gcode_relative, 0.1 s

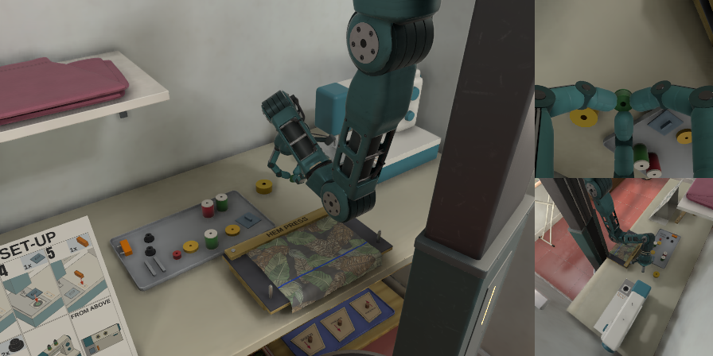R 377 -142 87, 1 1 -100, -12 99 1, 14, tips 0 -16 136, 13 8 136, -13 7 137. Base. Camera -260 671 771, 56 -62 -55, -75 -66 -2

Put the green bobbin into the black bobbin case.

G91 G1 X-8.7 Y-21.7 Z2.7 A0.0 B0.0 C-0.8 S0.0
